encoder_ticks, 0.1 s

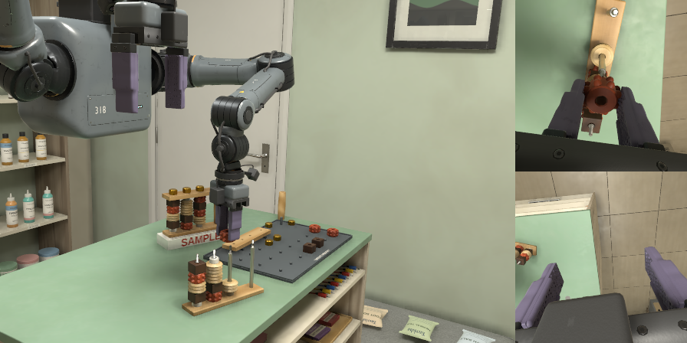R joints -30 146 25 79 -81 49 111, 511 -428 515, 0 0 -100, 0 -100 0, 94. L joints 94 13 -110 108 -71 -2 69, 385 28 176, 0 0 -100, 91 -41 0, 37. Torso joints 661. Base. Camera 926 -976 563, -41 89 -20, 90 43 4
1708,3714,2334,2947,1129,2608,3312,94,3119,2201,796,3277,1245,2027,2834,37,661,0,0,2048

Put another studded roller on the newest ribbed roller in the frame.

1708,3715,2333,2946,1129,2608,3312,94,3103,2209,782,3266,1258,2010,2814,0,661,0,0,2048
